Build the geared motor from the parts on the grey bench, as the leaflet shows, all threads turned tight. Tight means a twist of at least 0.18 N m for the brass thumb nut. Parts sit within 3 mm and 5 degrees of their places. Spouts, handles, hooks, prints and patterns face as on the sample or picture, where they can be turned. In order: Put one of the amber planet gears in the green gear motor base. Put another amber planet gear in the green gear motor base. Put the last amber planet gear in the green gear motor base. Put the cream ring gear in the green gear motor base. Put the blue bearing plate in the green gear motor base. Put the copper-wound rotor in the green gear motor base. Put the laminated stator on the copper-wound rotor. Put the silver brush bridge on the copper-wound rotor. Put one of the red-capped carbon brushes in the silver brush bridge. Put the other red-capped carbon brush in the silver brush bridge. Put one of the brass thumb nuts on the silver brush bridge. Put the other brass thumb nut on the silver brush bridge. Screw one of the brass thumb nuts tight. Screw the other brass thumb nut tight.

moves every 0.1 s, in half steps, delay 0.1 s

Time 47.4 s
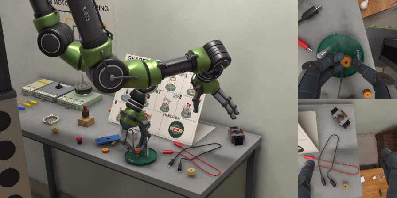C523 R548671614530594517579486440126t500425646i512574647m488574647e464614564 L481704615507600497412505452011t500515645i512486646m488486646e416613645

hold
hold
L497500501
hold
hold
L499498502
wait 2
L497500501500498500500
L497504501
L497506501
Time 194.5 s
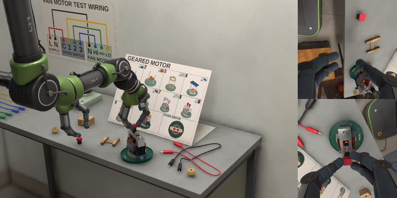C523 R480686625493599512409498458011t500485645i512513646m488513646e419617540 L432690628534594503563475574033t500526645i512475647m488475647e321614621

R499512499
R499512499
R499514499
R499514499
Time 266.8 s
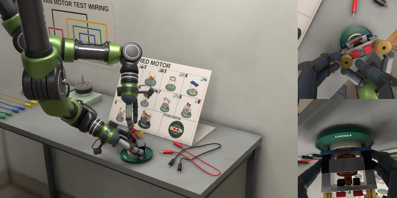C523 R479704621573559534458500591083t500449645i512549647m488549646e423616553 L477686630500600501501501400028t500524645i512478647m488478647e396607635

L500498500498344499500
L500498500498346499500
L500500500500354497500
L498500499500374497500
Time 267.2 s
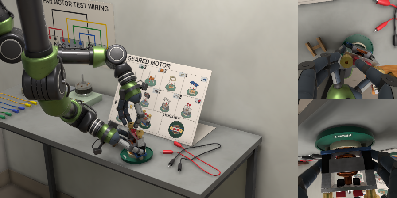C523 R479704621573559534458500591083t500449645i512549647m488549646e423616553 L477686630498600501574502433028t500524645i512478647m488478647e382613632

L501500498501402496500
L501498498501438496500
L500498497500468497500
hold
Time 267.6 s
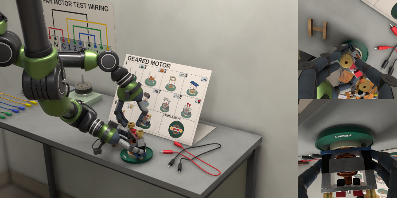C523 R479704621573559534458500591083t500449645i512549647m488549646e423616553 L477686630500600500597500478028t500524645i512478647m488478647e375614630

hold
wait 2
Lt500495500i500505500m500505500
L497500500
Li500505500m500505500
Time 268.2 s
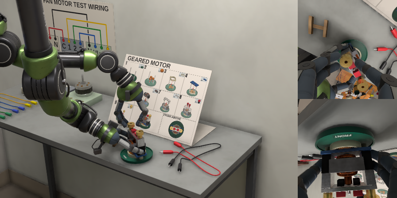C523 R479704621573559534458500591083t500449645i512549647m488549646e423616553 L477686630500600500598500481027t500523645i512479647m488479647e375614630

Rt500531497 Lt500495500i500505500m500505500
Li500506500m500501500
Lt500498499i500502499m500502499
Lt500494498i500505498m500505498
Lt500492496i500506497m500507497
Lt500493497i500505498m500506498
Li500506498m500506498
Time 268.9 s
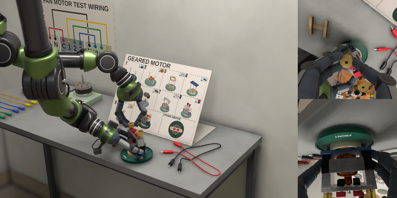C523 R479704621573559534458500591083t500449645i512549647m488549646e423616553 L477686630500600500598500481017t500517645i512484647m488484646e375614630

L498498499500506500500t500493498
L498498499500528500500i500507498
L498498499500556500500m500506498
L500498497500592500500t500492498
L498498496501620498500t500492497m500506498
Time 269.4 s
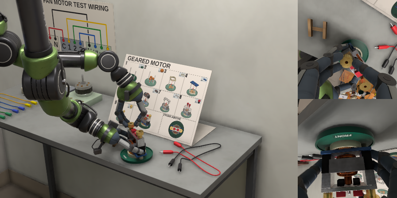C523 R479704621573559534458500591083t500449645i512549647m488549646e423616553 L477686630500600500595500470017t500518645i512484647m488484646e376614630

L498498496500642497500t500491497i500507498m500507498
L498498496498652496500t500490496i500508497m500508498
L498498496497656498500
L495498496496658499500
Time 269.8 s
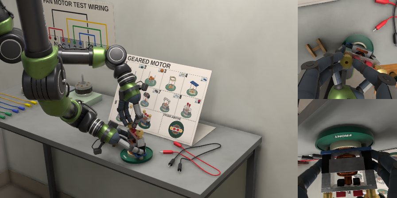C523 R479704621573559534458500591083t500449645i512549647m488549646e423616553 L477686630499600502556502417016t500517645i512484647m488484646e383612633

L497496498497658500500
L496496499497660500500
L496496499499660502500
L493498500499658502500
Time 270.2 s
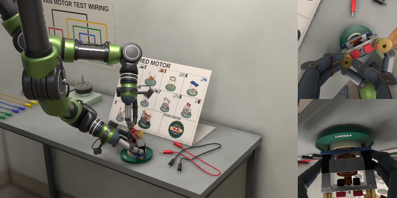C523 R479704622573559534458500591083t500449645i512549647m488549646e423616553 L476686630501600501476501403016t500517645i512484646m488484646e398606635

L493498500499658502500
L494498501500658503500
L494496501502660501500
L494498501502660501500
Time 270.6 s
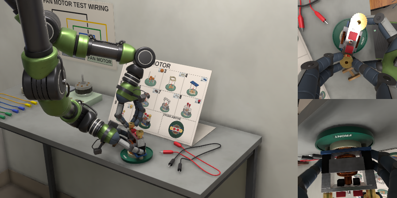C523 R479704621573559534458500591083t500449645i512549647m488549646e423616553 L476686630502600500412501452016t500517645i512484646m488484646e411598633

L496498502502660501500
L496498502503660502500
L498498503504660501500
L498498503503660500500
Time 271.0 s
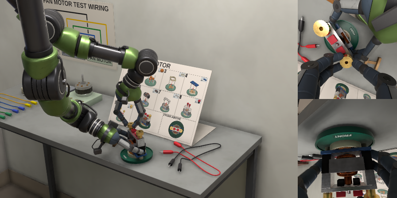C523 R479704621573559534458500591083t500449645i512549647m488549646e423616553 L476686630501600498406502534016t500517645i512484646m488484646e412597627

L498498503504660498500
L498500503504660498500
L500500503504660498500
L500498503504660498500
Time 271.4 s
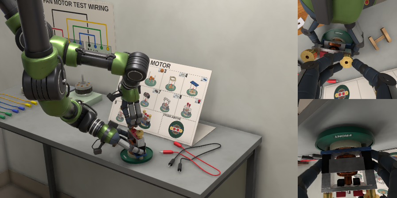C523 R479704621573559534458500591083t500449645i512549647m488549646e423616553 L476686631500600498462502592016t500517645i512484646m488484646e401604624

L502498501502660497500
L500498500504660495500
L500498500502658494500
L498498499502652494500
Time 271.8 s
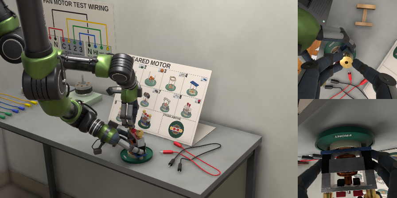C523 R479704621573559534458500591083t500449645i512549647m488549646e423616553 L477686631498600498543503590016t500517645i512484646m488484646e387611625

L498498499502632494500
L498498499500606493500
L500498500500568493500
hold
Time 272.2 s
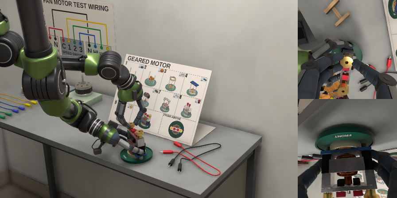C523 R479704621573559534458500591083t500449645i512549647m488549646e423616553 L477686630498600500593502538016t500517645i512484646m488485646e377614628

L500498500501516496500
hold
hold
hold
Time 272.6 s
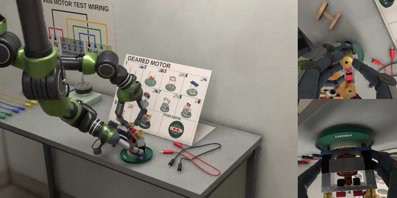C523 R479704621573559534458500591083t500449645i512549647m488549646e423616553 L477686630500600500597500523016t500517645i512484646m488485646e375614628

Lt500493498i500506498m500506498
Lt500498499i500502499m500502499
Lt500501500i500499500m500499500
Lt500502500i500498500m500498500
Lt500503500i500497500m500497500
Lt500504500i500497500m500497500
Lt500502500
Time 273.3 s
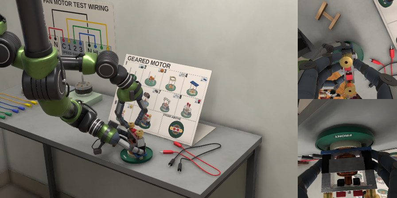C523 R479704621573559534458500591083t500449645i512549647m488549646e423616553 L477686630500600500597500522022t500520645i512481647m488481647e375614628

hold
L497498498500496500500i500499500m500498500
L497496500500476500500t500501500i500499500
L497494500500450500500i500499500
L499494502500414503500i500499500
